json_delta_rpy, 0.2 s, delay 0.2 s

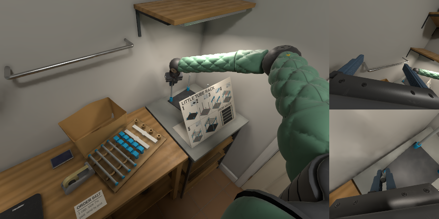R 957 -414 164, 40 -6 -91, -14 -99 0, 11. L 620 332 680, 91 -40 -7, -39 -92 6, 110. Base. Head -22 45. Camera 138 -29 810, 65 -26 -71, -37 -93 0

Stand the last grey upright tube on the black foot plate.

{"right": {"position": {"x": -0.4, "y": 0.5, "z": -14.0}, "grip": 0.00}, "left": {"position": {"x": -0.3, "y": 0.5, "z": 0.0}}}
